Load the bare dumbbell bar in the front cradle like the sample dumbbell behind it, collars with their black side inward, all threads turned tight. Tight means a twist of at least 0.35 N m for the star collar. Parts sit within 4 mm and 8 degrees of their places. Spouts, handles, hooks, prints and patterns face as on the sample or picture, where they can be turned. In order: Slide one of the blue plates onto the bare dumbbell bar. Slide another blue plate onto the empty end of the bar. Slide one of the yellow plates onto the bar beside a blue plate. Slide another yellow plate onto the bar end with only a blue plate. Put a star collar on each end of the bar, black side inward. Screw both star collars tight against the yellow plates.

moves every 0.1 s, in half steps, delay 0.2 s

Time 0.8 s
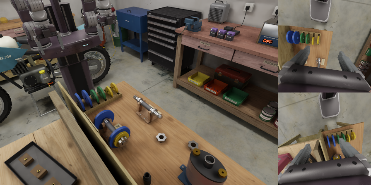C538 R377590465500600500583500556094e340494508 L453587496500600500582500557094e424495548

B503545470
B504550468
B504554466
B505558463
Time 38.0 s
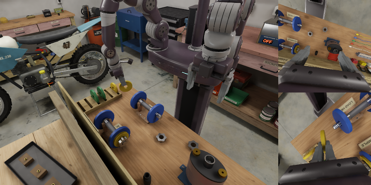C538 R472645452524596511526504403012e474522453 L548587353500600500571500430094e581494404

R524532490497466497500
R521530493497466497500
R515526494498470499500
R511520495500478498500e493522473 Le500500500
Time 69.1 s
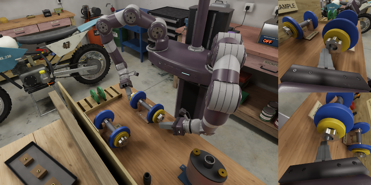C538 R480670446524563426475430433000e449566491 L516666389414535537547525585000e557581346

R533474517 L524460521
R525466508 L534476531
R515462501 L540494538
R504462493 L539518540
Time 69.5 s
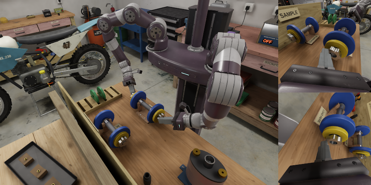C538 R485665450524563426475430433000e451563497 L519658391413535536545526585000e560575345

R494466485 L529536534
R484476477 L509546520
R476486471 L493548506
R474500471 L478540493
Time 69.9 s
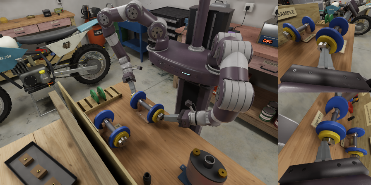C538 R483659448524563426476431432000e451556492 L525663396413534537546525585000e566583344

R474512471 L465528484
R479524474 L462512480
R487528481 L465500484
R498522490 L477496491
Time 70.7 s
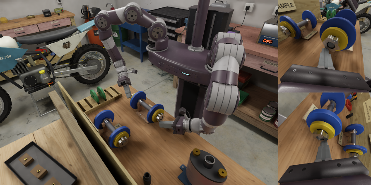C538 R477662442524562426475430433000e449558486 L518669392414535537547525585000e559585346

hold
R505516497 L489490498
R507530496 L482480492
R517536504 L482468494
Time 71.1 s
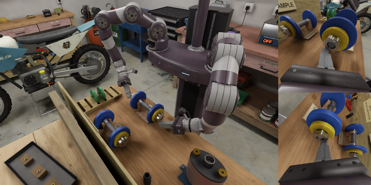C538 R476663442524563426475430433000e449559486 L518668391414535537547525585000e558584346

R528534514 L492458500
R538520522 L507456511
R545504526 L521462520
R543482524 L529476526
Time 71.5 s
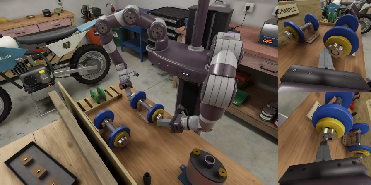C538 R480670445524562426475430433000e449567490 L516661391414536537547525585000e555577347

R536466520 L537492534
R520454507 L538510538
R505452495 L534528537
R488460478 L516540523
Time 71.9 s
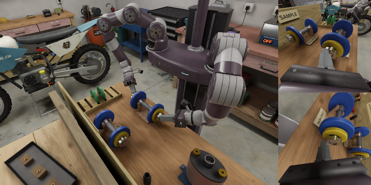C538 R486664449524563426475430433000e451562495 L522658395413534536545526585000e562578345

R474476469 L500544510
R467496465 L487542499
R467514465 L477536491
R474536469 L467522483
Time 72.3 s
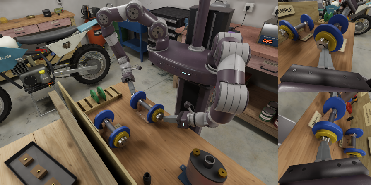C538 R482658445525563426475430433000e450555488 L524666397414534537546525585000e563586345

R487548481 L462508478
R506544492 L465494482
R517532502 L475486490
R515518503 L485488496
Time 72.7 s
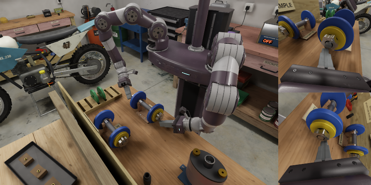C538 R477665441525562426475430433000e449560485 L518669393414535537547525585000e559586347

hold
hold
hold
R515510504
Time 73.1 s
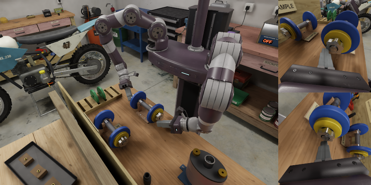C538 R478667442524562426475430433000e448564485 L515667392414535537547525585000e555583348

R526516512
R535512518
R540500521
R538484522
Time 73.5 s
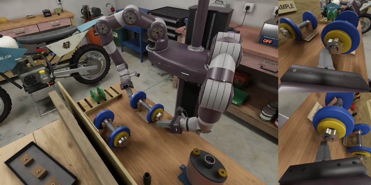C538 R481669444524562426475430433000e449566487 L515667392414535537547525585000e555583348

R533470517
R522466507
R512470499
R507480496
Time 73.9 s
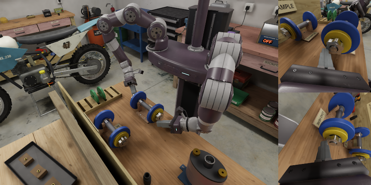C538 R487665448524563426475430433000e450563494 L515667392414535537547525585000e555583348

hold
hold
hold
R496498507484504502500 L511498493500512500500
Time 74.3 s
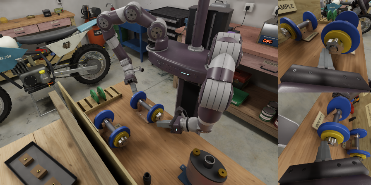C538 R487663447524563426475430433000e451561493 L515667392414535537547525585000e555583348

R487498515472508503540 L519498485498522499540
R482498513466510502540 L524492490495524497540
R480496501466510502540 L523484501495526497540
R483496490468510504525 L519480510497526497537
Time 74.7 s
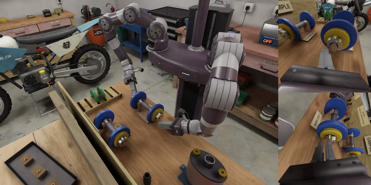C538 R484662449519550416474420447040e452568505 L518667390419537546557526578028e558580345

R487496482468510504500 L516482515497526497500
R495496481466510504500 L509486520497526497500
R505496478468510504500 L499488523498524499500
R515498476480506501500 L490492527
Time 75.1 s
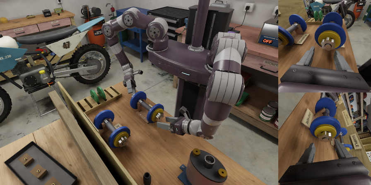C538 R481662446512528405473408470065e453581509 L521663393431540560571526565065e556573345

R521498476 L484496527500506500500
R518498481 L486498520500502500500
R512498489 L493498512
R507498496
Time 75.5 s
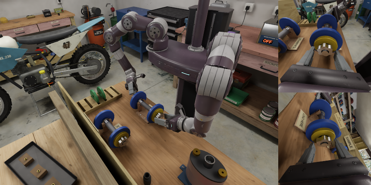C538 R484662441509519402473406479065e454587507 L519662398435541564576526560065e551572348

R506498499
hold
R502498500500500500460 L502500500500500500460
R502500500500500500460 L502500500500500500460
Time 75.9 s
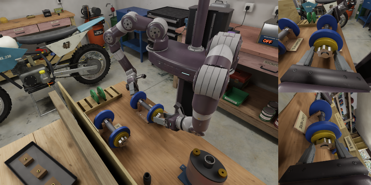C538 R485662440509519402473406479065e453587506 L518662399435541564576526560065e549572349

R502500501500500500460 L502498501500500500460
R502498501500500502490 L500498500500500500490
R500498500500500502490 L500498500500500500490
R500498500500500500490 L500498500500500500490
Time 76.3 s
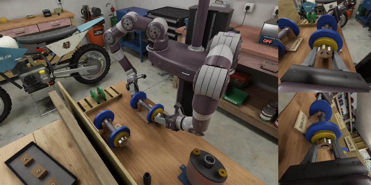C538 R485662440509519402473406479048e453587506 L518662399435541564576526560050e549572349

hold
hold
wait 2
R500498500506502492500 L500498500492500510500
R500498500515502484500 L500498500484500520500
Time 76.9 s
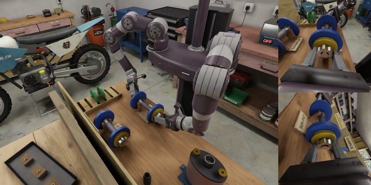C538 R485662440509520402473406479048e453587506 L518662399435541564576525560050e549572349

R500500500518500481500 L500498500483500523500
R500500500518500481500 L500498500483500523500
R500500500518500481500 L500498500483500523500
R500500500518500481500 L500498500483498523500
